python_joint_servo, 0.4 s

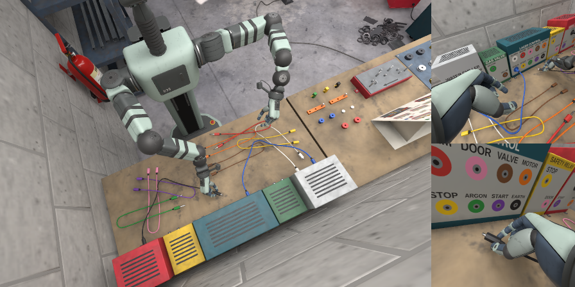R joints 90 -4 41 80 50 44 59, 584 -31 43, 45 38 -81, 69 -72 5, 4, tips 13 27 104, 13 50 105, 5 37 57, -8 34 51. L joints 117 98 69 124 48 -12 -51, 413 293 251, -5 -58 -81, -100 9 -1, 12, tips 13 -22 104, 13 -57 105, 6 -36 62, -8 -34 55. Torso joints 793. Base. Camera 732 -5 1092, -35 8 -93, 41 91 -8
right.servo_j([1.579, -0.077, 0.717, 1.402, 0.866, 0.764, 1.021])
right.gripper.move(0.004)
right.move_thumb(0.013, 0.027, 0.104)
right.move_index(0.013, 0.050, 0.105)
right.move_middle(0.005, 0.037, 0.057)
right.move_ring(-0.008, 0.034, 0.051)
left.servo_j([2.046, 1.703, 1.196, 2.157, 0.832, -0.212, -0.883])
left.gripper.move(0.012)
left.move_thumb(0.013, -0.022, 0.104)
left.move_index(0.013, -0.057, 0.105)
left.move_middle(0.006, -0.036, 0.062)
left.move_ring(-0.008, -0.034, 0.055)
torso.move(0.793)
base.move(0.000, 0.000, 0.000)

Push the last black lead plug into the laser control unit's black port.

right.servo_j([1.618, -0.048, 0.753, 1.447, 0.905, 0.747, 1.054])
right.gripper.move(0.000)
right.move_thumb(0.015, 0.039, 0.100)
right.move_index(0.015, 0.040, 0.101)
right.move_middle(0.005, 0.037, 0.054)
right.move_ring(-0.008, 0.034, 0.049)
left.servo_j([2.046, 1.703, 1.196, 2.158, 0.832, -0.212, -0.883])
left.move_thumb(0.013, -0.021, 0.104)
